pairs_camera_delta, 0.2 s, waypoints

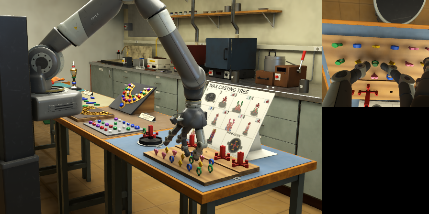R 115 172 1425, -2 98 19, -56 -17 81, 27, tips 0 -26 176, 30 124 157, 0 25 179, -30 124 157. Base. Camera 480, 1 -98 -19

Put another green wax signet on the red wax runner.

position x=+0 y=+13 z=+2 rotation rx=+0.0 ry=+0.0 rz=-0.1 thumb thumb_x=+0 thumb_y=+0 thumb_z=+0 index index_x=+0 index_y=-1 index_z=+0 middle middle_x=+0 middle_y=-1 middle_z=+0 ring ring_x=+0 ring_y=+0 ring_z=+0
